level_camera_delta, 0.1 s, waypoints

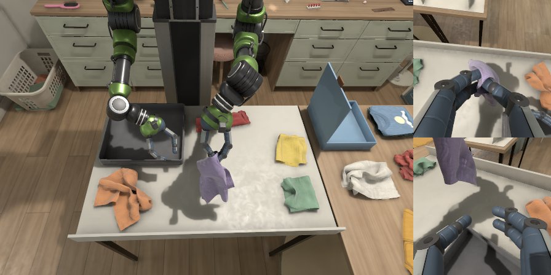R -117 755 428, 50 58 -65, -79 0 -61, 32, tips 0 -25 145, 12 24 146, -12 24 147. L 47 612 343, 2 82 -57, -100 0 -4, 0, tips 0 5 147, 12 -7 148, -12 -7 148. Base. Camera 868, 3 83 55, 100 -3 0

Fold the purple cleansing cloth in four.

R502500501501501501501t500500500i500501500m500501500 L499500500t500481490i500516493m500515493 B500500500
